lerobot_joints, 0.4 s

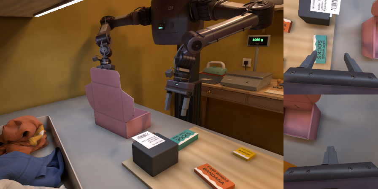R joints 80 69 -107 116 -45 -16 112, 444 -226 162, 28 23 -93, 31 -94 -14, 0. L joints 58 69 -81 107 -57 -24 114, 467 308 140, 28 -2 -96, -9 -100 0, 78. Torso joints 861. Base. Camera 1088 758 442, -66 -69 -29, -71 70 -4
{"right_j1.pos": 79.9, "right_j2.pos": 69.1, "right_j3.pos": -106.7, "right_j4.pos": 116.3, "right_j5.pos": -45.5, "right_j6.pos": -15.8, "right_j7.pos": 112.2, "right_grip.pos": 0, "left_j1.pos": 58.2, "left_j2.pos": 69.0, "left_j3.pos": -81.0, "left_j4.pos": 107.0, "left_j5.pos": -57.3, "left_j6.pos": -24.2, "left_j7.pos": 114.0, "left_grip.pos": 71, "t1.pos": 861.1, "forward.pos": 0.0, "left.pos": 0.0, "turn_left.pos": 0.0}

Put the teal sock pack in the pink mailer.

{"right_j1.pos": 79.9, "right_j2.pos": 69.0, "right_j3.pos": -106.8, "right_j4.pos": 116.1, "right_j5.pos": -45.5, "right_j6.pos": -15.7, "right_j7.pos": 112.1, "right_grip.pos": 0, "left_j1.pos": 51.1, "left_j2.pos": 70.8, "left_j3.pos": -83.2, "left_j4.pos": 98.3, "left_j5.pos": -40.8, "left_j6.pos": -21.4, "left_j7.pos": 101.6, "left_grip.pos": 71, "t1.pos": 861.2, "forward.pos": 0.0, "left.pos": -0.1, "turn_left.pos": 0.0}
